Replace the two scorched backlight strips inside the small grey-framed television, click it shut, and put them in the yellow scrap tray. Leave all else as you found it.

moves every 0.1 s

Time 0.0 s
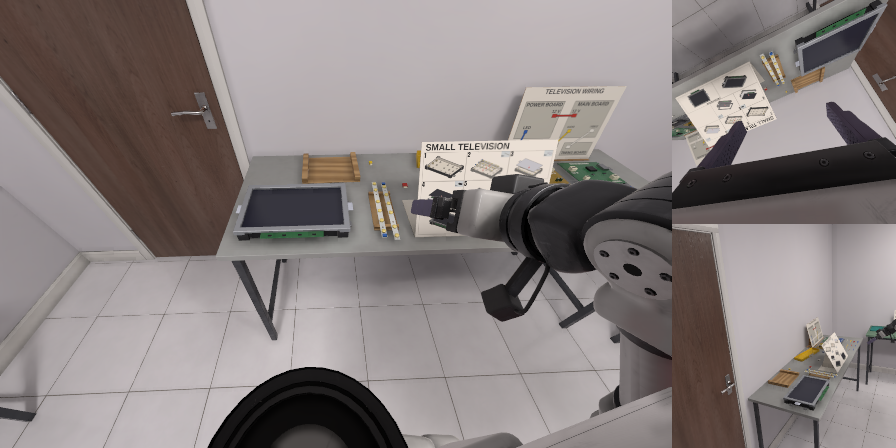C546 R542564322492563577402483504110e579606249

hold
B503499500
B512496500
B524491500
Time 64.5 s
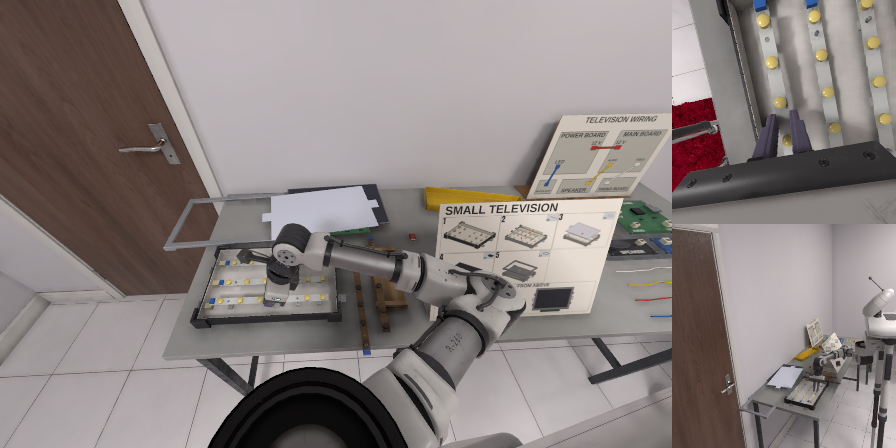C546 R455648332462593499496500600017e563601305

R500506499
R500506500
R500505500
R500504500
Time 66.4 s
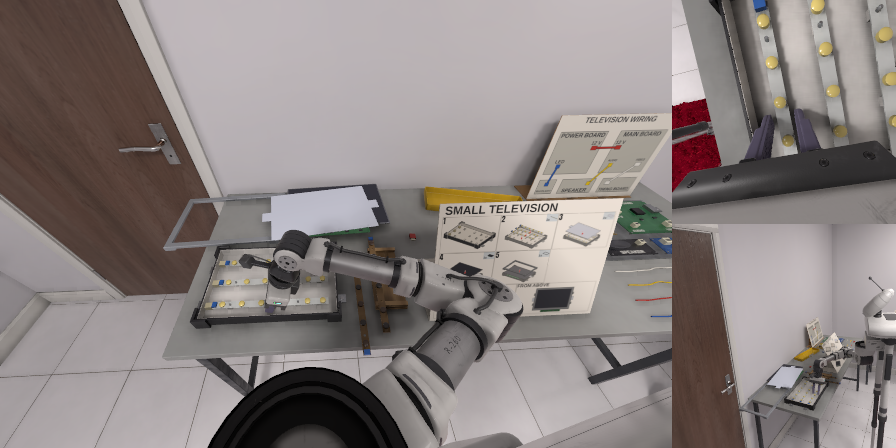C546 R455652332462593499496500600030e562604304

hold
R501495500
R502484500
R503472503500500499528
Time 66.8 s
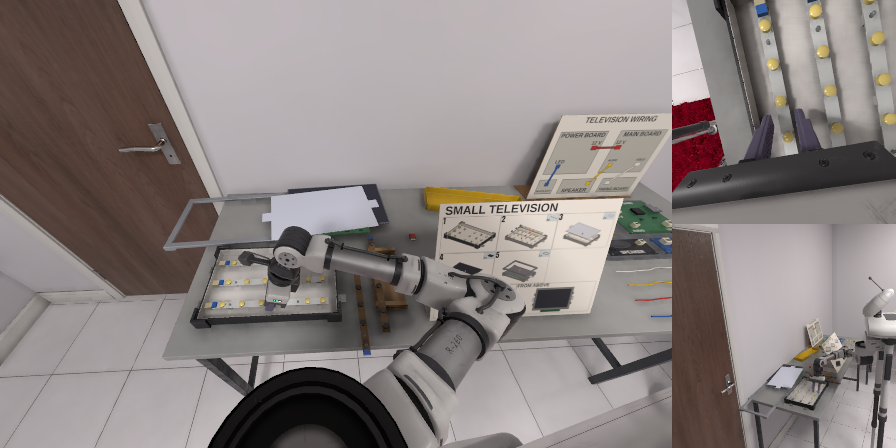C546 R456648332462593499496500600030e563602304

R502463508502500498500
R497464521506500496500
R489474541511500493500e481471531
R482485558515500490500e469467540
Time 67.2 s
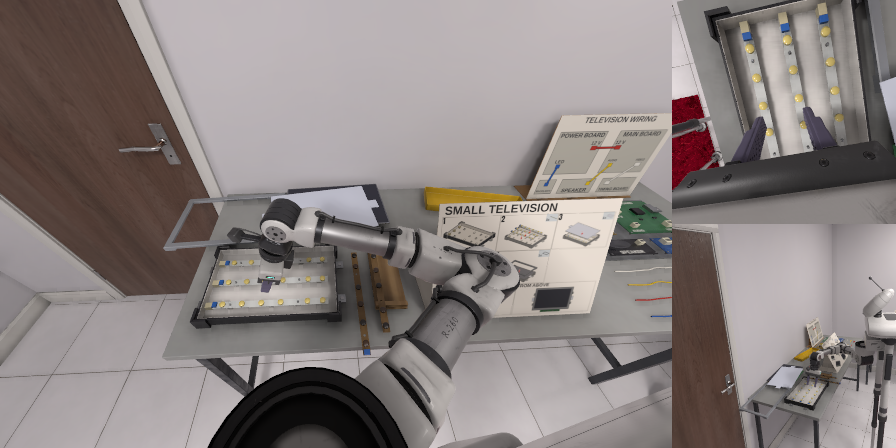C546 R454636344469595509495490599058e559593312

R479492566517500488500e459469542
R478494567516500487500e456471539
R480496564512499486500e450475536
R482499560507499484500e447477533
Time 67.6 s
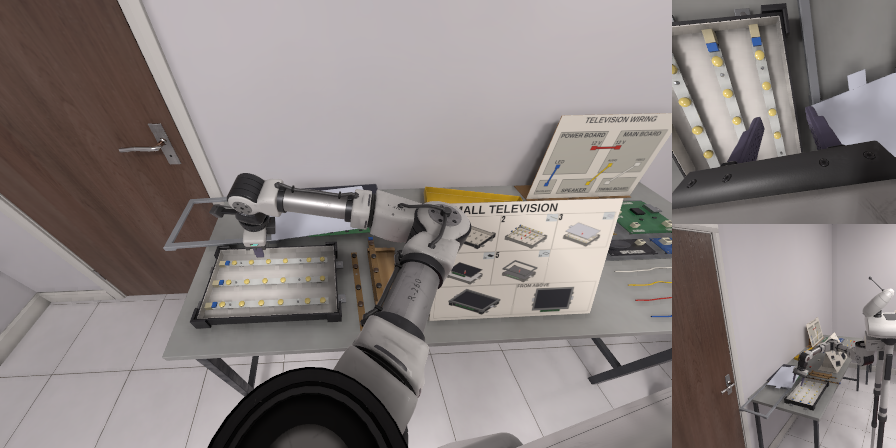C546 R446634369487596525491473596058e542581328

R484501554502500483500
R485503550498500482500
R486504548494500481500
R487505547492500481500
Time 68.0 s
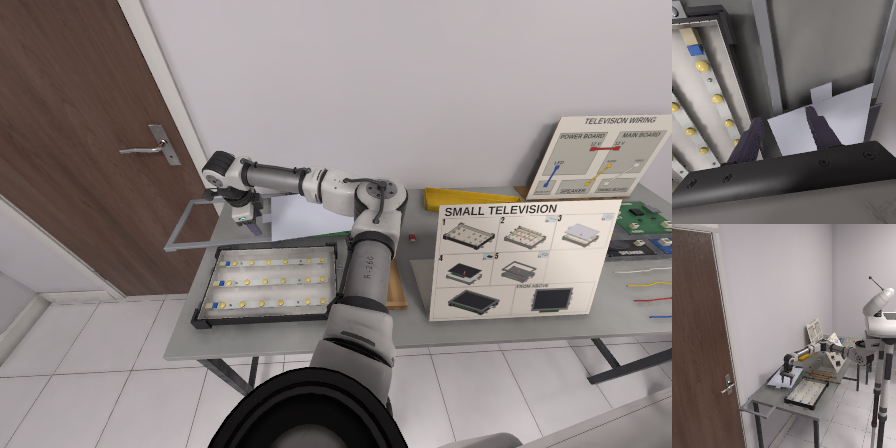C546 R439635390511597520485482597058e518576339

R487505544492501481500
R489504540492501482500
R490503534493500484500
R493502527494500488500
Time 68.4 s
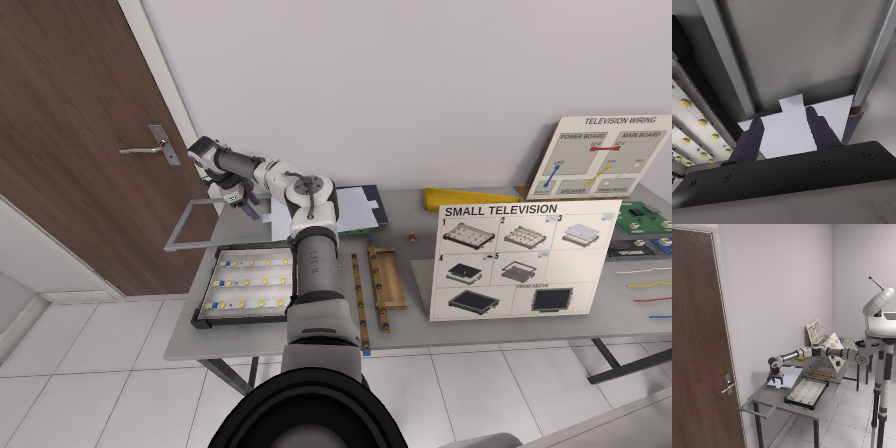C546 R435637405533594508483498598058e487576342

R497502515497500493500
R500501506
hold
hold
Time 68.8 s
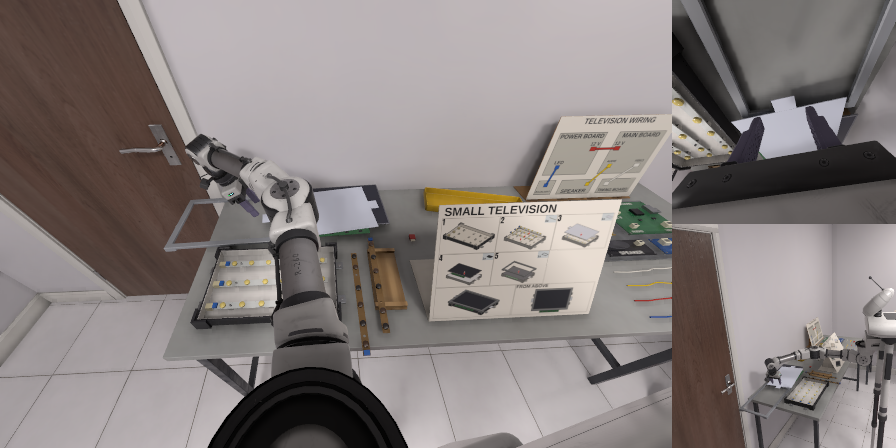C546 R434637407536593506483500599058e477577341

hold
hold
hold
R500501500
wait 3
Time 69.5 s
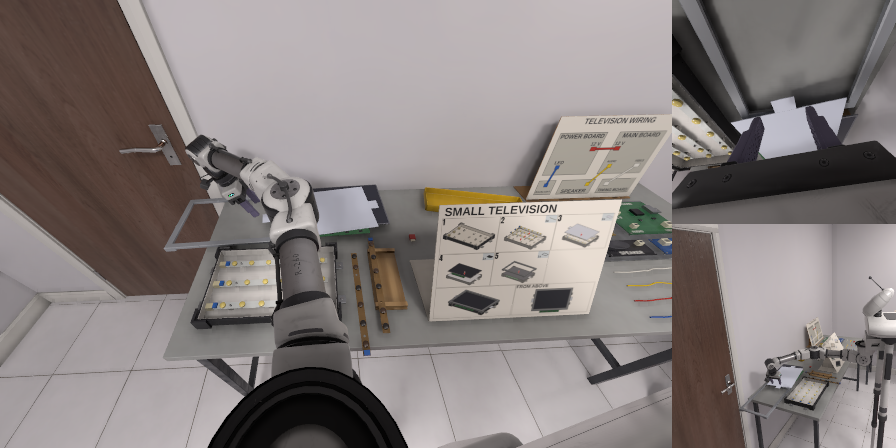C546 R434637407537593507483500599058e477577341

R505511500
R509523501e507508502
R512531502
R511529503
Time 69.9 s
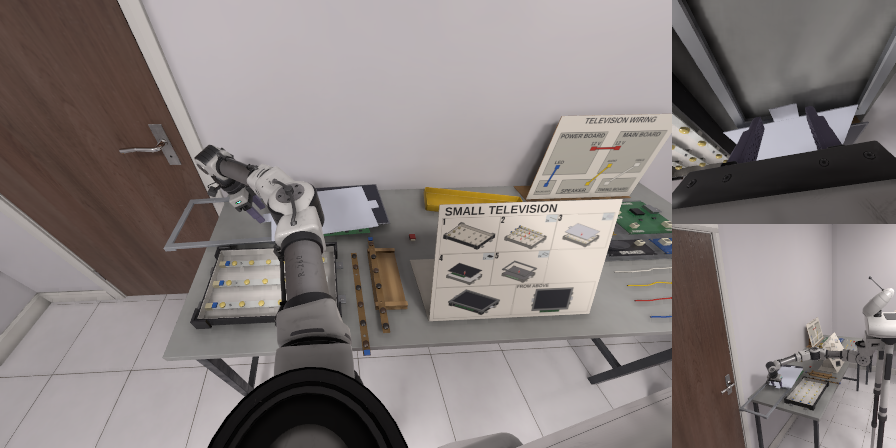C546 R438646408537593506483500599058e480580341

R509523502
R506516501
R503507501
hold
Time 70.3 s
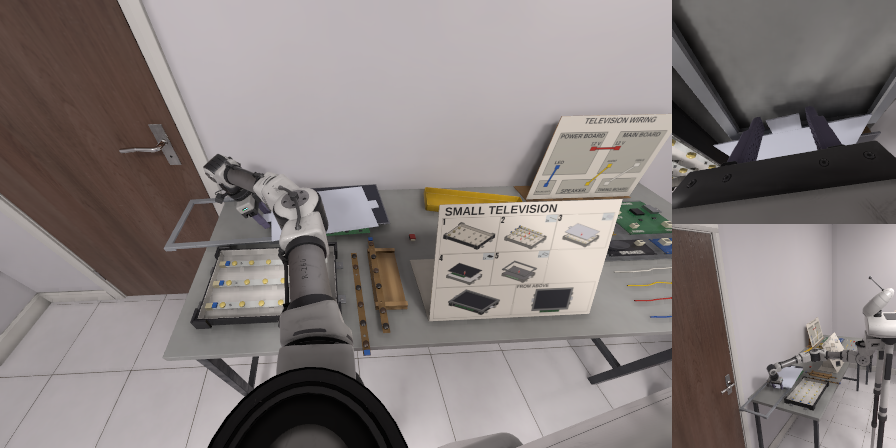C546 R440651408537593506483500599058e481584341

hold
R500500500500500500460
R500500500500500500460
R500500500500500500460
hold
R500500500500500500460
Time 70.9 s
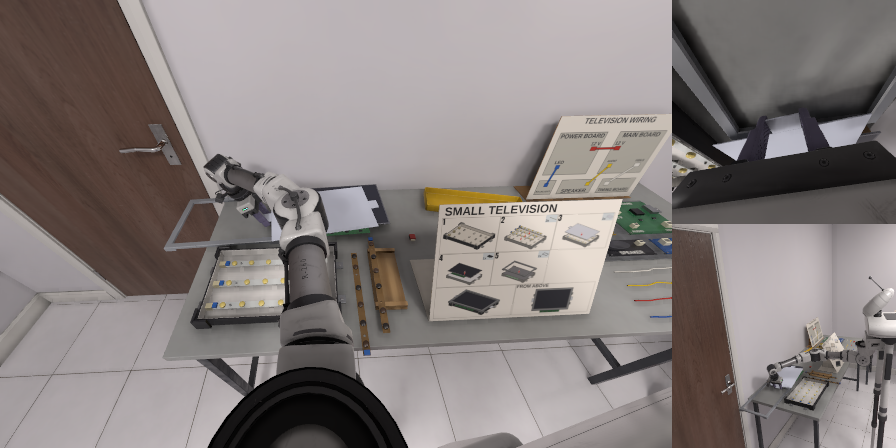C546 R440651408537593506483500599040e482584341

R500500500500500500490
R500500500500500500490
R500500500500500500490
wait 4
R500495500
R500488500
R500477500
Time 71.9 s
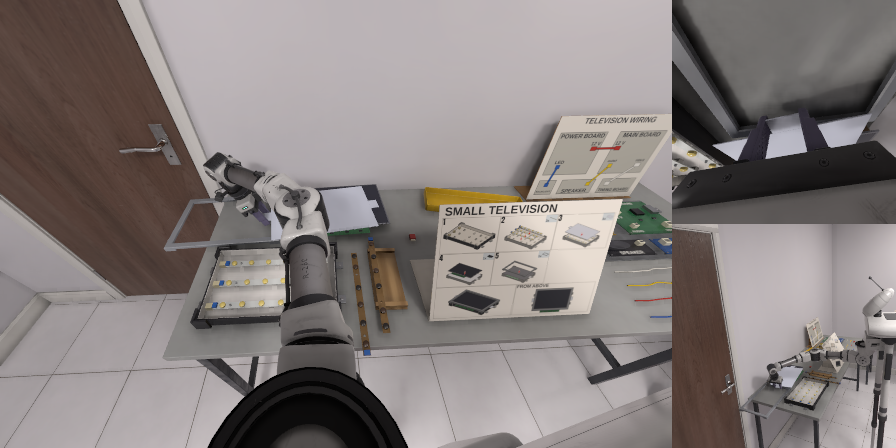C546 R440649408536593506483500599040e482583341

R499470497
R491473483500501498500
R482483467500502498500
R474492452500503499500
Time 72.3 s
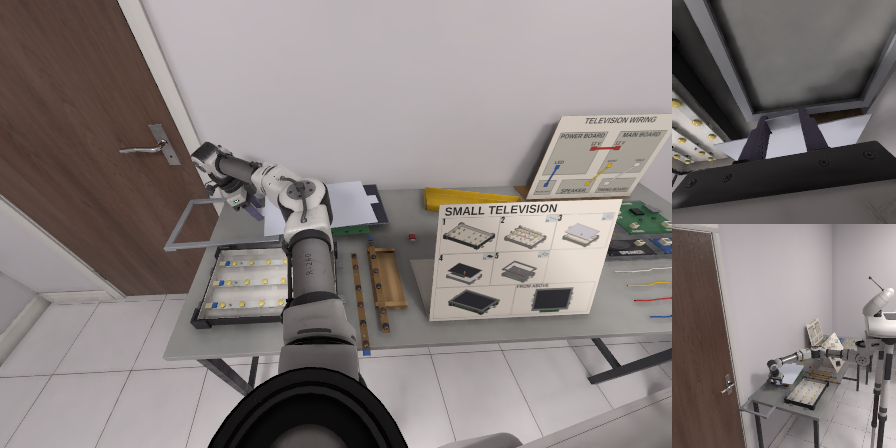C546 R436640402536593506485500599040e484578342

R470496444500503499500
R468498440500503499500
R468499440500503499500
R468499440499503499500
